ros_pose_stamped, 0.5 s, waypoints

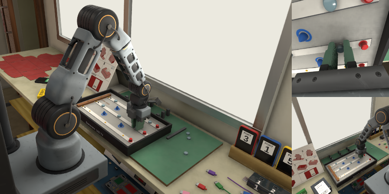R 424 13 57, 0 0 -100, 1 -100 0, 16. Base. Camera -227 -667 698, 63 62 -47, 72 -69 6
pose: {position: {x: 0.4245, y: 0.0135, z: 0.0574}, orientation: {x: -1.000, y: -0.005, z: 0.001, w: 0.000}}
gripper: {position: 0.0164}
base: {forward: 0.0000, left: 0.0000, turn_left: 0.000}

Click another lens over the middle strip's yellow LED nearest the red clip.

pose: {position: {x: 0.4247, y: 0.0131, z: 0.0420}, orientation: {x: -1.000, y: -0.002, z: 0.001, w: -0.001}}
gripper: {position: 0.0000}
base: {forward: 0.0006, left: 0.0000, turn_left: 0.000}
